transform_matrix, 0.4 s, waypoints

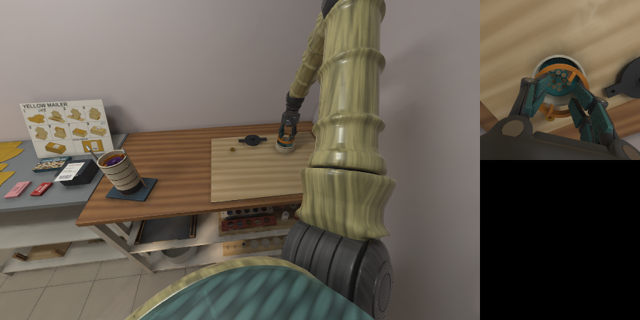R 517 -830 88, 1 0 -100, 99 17 1, 53. Base. Head -44 43. Camera 110 -71 677, 53 -50 -69, -69 -72 -1
matrix: -0.167 0.986 0.008 0.517 0.986 0.167 0.002 -0.830 0.001 0.008 -1.000 0.088; gripper: 0.053
base: 0.000 0.000 0.000
head: -0.767 0.751

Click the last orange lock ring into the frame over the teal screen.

matrix: -0.167 0.986 0.007 0.517 0.986 0.167 0.000 -0.827 -0.002 0.007 -1.000 0.090; gripper: 0.054
